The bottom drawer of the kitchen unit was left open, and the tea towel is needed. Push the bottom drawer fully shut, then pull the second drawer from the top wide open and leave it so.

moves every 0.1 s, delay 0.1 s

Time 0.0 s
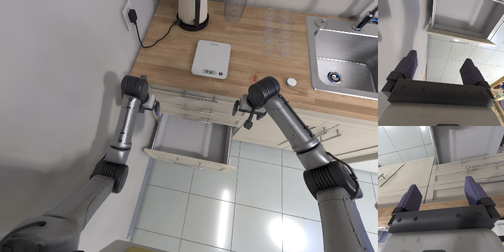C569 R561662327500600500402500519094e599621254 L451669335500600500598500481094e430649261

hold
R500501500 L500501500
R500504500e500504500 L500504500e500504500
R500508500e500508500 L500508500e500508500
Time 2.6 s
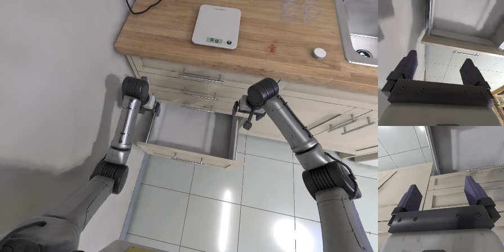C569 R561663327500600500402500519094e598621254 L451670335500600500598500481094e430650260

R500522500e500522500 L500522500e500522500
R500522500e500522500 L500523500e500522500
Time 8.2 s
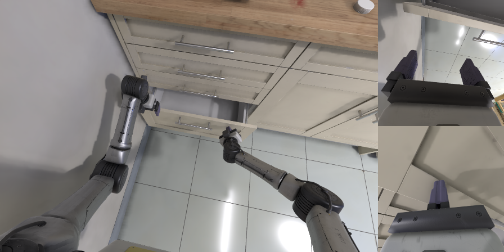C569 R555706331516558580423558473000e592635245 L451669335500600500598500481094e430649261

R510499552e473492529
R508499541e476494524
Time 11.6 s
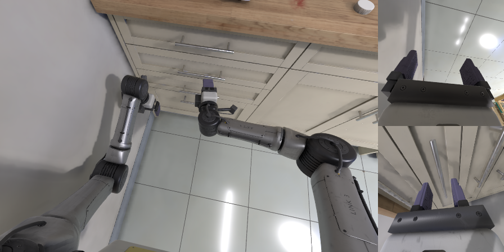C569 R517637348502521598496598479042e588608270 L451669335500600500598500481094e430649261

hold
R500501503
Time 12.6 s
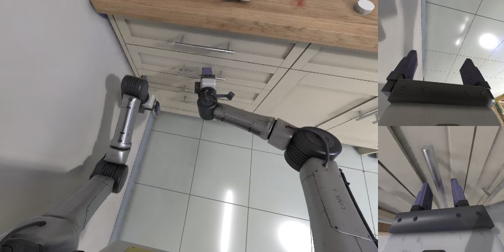C568 R517641365502521598496598479035e580607274 L451669335500600500598500481094e430649261

R501499499500500500465
hold
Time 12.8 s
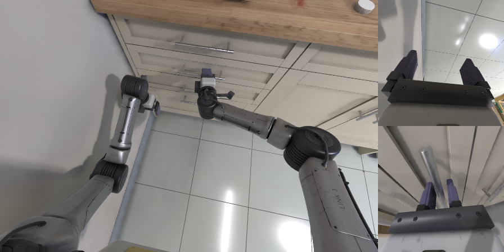C569 R517641365502521598496598479017e580607275 L451669335500600500598500481094e430649261

R500500500
hold
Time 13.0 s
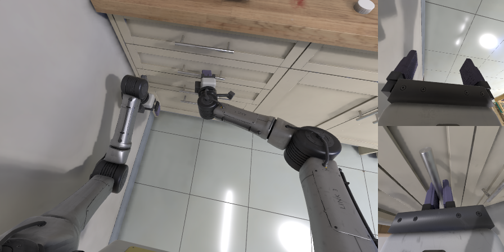C569 R517641365502521598496598479012e580607275 L451669335500600500598500481094e430649261

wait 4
R499499501
hold
hold
hold
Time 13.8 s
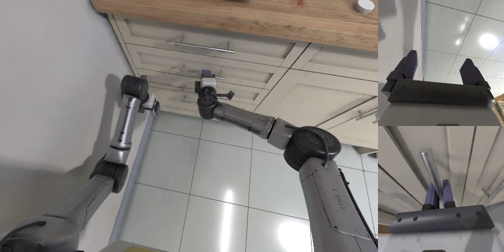C569 R517641365502521598496598479012e580607275 L451669335500600500598500481094e430649261

B498500500
B491500500
B482500500
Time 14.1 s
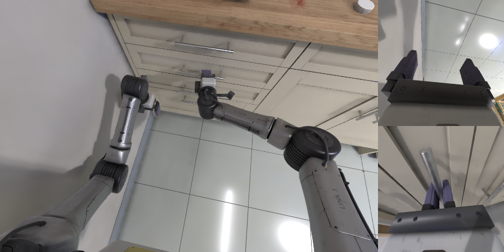C568 R517641366502521598496598479012e579607274 L451669335500600500598500481094e430649260

B472500500
B463500500
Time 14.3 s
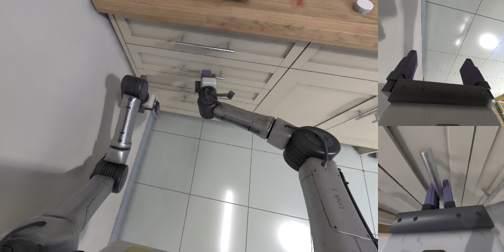C568 R518641368502521598496598479012e579607273 L451668336500600500598500481094e430650259

B455500500
B448500500
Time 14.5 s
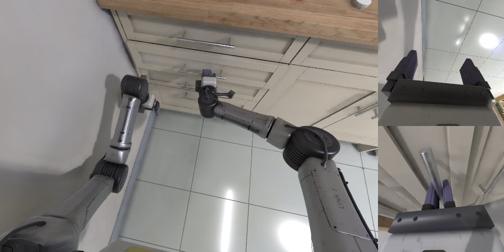C568 R517641366502521598496598479012e579607274 L451668335500600500598500481094e430649260

B442500500
B437500501
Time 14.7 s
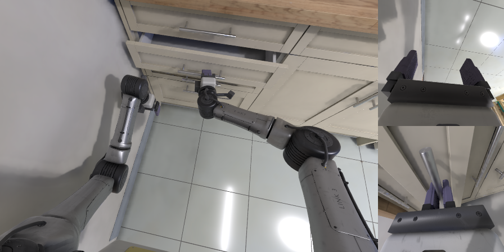C569 R517641366502521598496598479012e579607271 L451669335500600500598500481094e429649258

B433501501
B430501500
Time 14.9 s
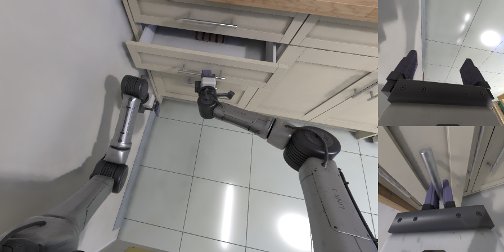C568 R518641366502521598496598479012e578607271 L451668335500600500598500481094e429649257

B428500500
B428500501
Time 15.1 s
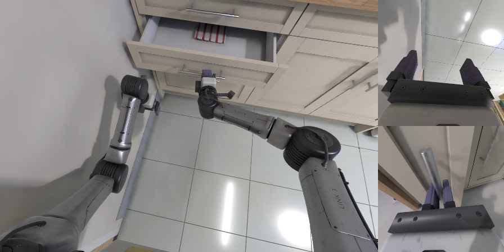C568 R518641366502521598496598479012e579607271 L451668335500600500598500481094e429649257

B429500501
B431500500
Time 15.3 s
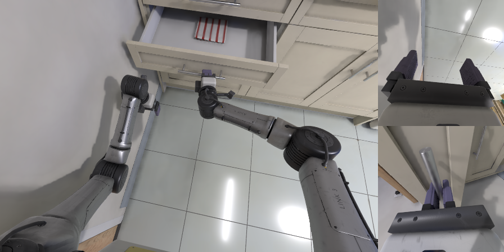C569 R518641366502521598496598479012e579607271 L451669335500600500598500481094e429649257

B433501500
B438501500
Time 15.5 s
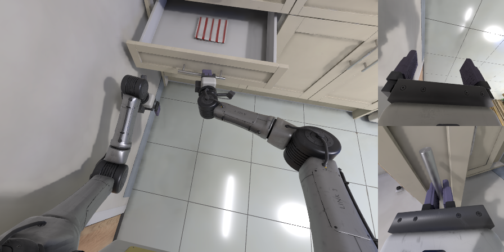C569 R518641366502521598496598479012e579607271 L451669335500600500598500481094e429649257

B443500500
B450500501
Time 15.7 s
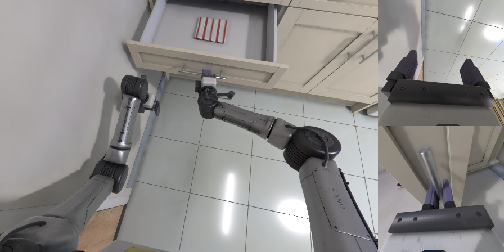C569 R518641366502521598496598479012e579607272 L451669335500600500598500481094e429649258

B457500501
B465500500
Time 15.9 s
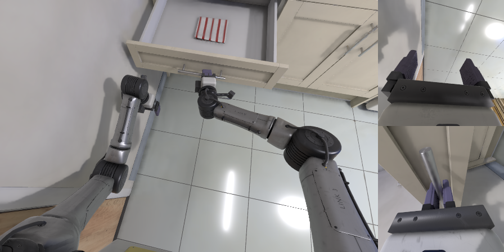C569 R518641366502521598496598479012e580607275 L451669335500600500598500481094e430649261

B474500500
B483500500
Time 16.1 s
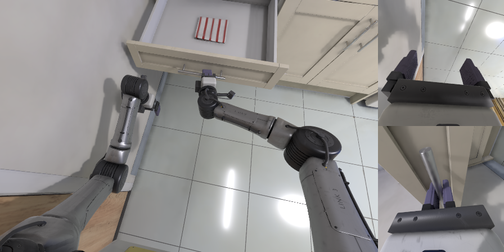C569 R518641366502521598496598479012e580607275 L451669335500600500598500481094e430649261

B492500500
hold
